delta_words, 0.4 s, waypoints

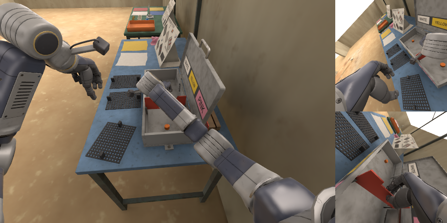R -11 492 571, 34 94 10, -2 -10 100, 0, tips 15 38 124, 28 50 125, 6 53 125, -10 43 55, -22 42 51. L -233 293 388, 0 100 0, 14 0 -99, 40, tips 15 -19 125, 24 -74 126, 6 -74 125, -10 -40 66, -21 -39 60. Base. Head -8 45. Camera 616, 0 71 70, 100 0 0

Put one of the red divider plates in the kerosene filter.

R left 2 down 21 tipnear 1t503522492i493488494m499492496r500499500l500500500 L left 1 open 1t500501500l500500499 B501500500 E501500
